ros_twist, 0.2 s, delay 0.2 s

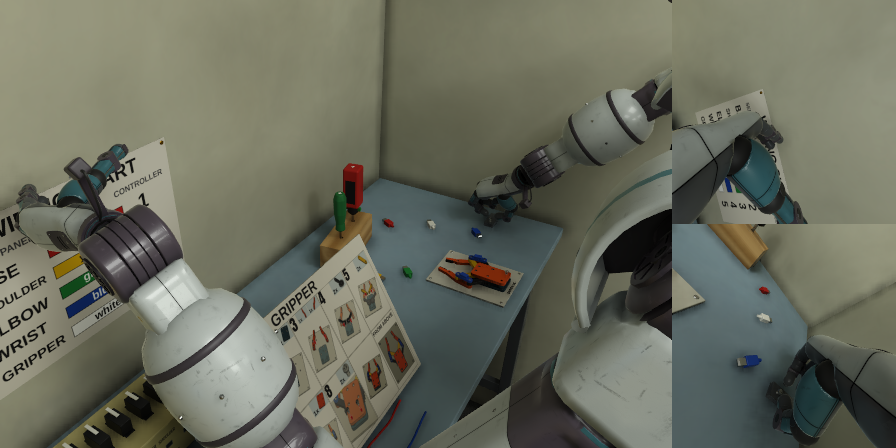R 462 -750 24, 1 -35 -94, 100 -5 3, 6, tips 24 39 133, 26 77 135, 9 54 93. L 782 247 496, 64 -77 9, -72 -55 43, 119, tips 21 14 152, 30 -130 154, 6 -130 154. Base. Camera 83 677 868, 45 -72 -52, -85 -53 0

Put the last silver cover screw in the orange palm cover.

right_twist: {linear: {x: 0.000, y: 0.001, z: -0.020}, angular: {x: 0.00, y: 0.00, z: 0.00}}
right_gripper: {position: 0.006}
right_thumb: {thumb_x: 0.000, thumb_y: 0.000, thumb_z: 0.000}
right_index: {index_x: 0.000, index_y: 0.000, index_z: 0.000}
right_middle: {middle_x: 0.000, middle_y: 0.000, middle_z: 0.000}
left_twist: {linear: {x: 0.000, y: 0.000, z: 0.000}, angular: {x: 0.00, y: 0.00, z: 0.00}}
left_gripper: {position: 0.119}
left_thumb: {thumb_x: 0.000, thumb_y: 0.000, thumb_z: 0.000}
left_index: {index_x: 0.000, index_y: 0.000, index_z: 0.000}
left_middle: {middle_x: 0.000, middle_y: 0.000, middle_z: 0.000}
cmd_vel: {linear: {x: 0.000, y: 0.000}, angular: {z: 0.00}}
